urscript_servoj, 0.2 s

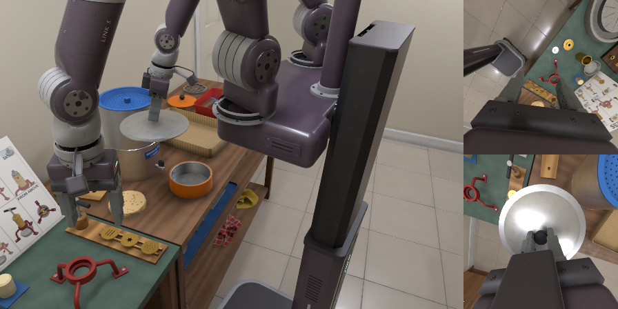R joints -38 30 32 90 2 14 -2, 408 92 1103, 18 15 -97, 63 -78 -1, 27. L joints 72 12 36 104 0 27 -125, 166 506 1149, 0 0 -100, 80 60 1, 66. Torso joints 939. Base. Camera -257 784 1579, 42 -73 -54, -85 -52 3
servoj([-0.6719, 0.5237, 0.5590, 1.5745, 0.0285, 0.2444, -0.0298]) # right
rq_move(182) # right
servoj([1.2507, 0.2116, 0.6349, 1.8135, 0.0053, 0.4754, -2.1870]) # left
rq_move(77) # left
set_torso([0.939])
set_base([0.000, 0.000, 0.0000])

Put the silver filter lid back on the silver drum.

servoj([-0.5831, 0.5384, 0.5009, 1.5152, 0.0047, 0.3469, -0.0046]) # right
rq_move(198) # right
servoj([1.2499, 0.2120, 0.6345, 1.8134, 0.0044, 0.4751, -2.1853]) # left
set_base([0.000, 0.000, 0.0002])
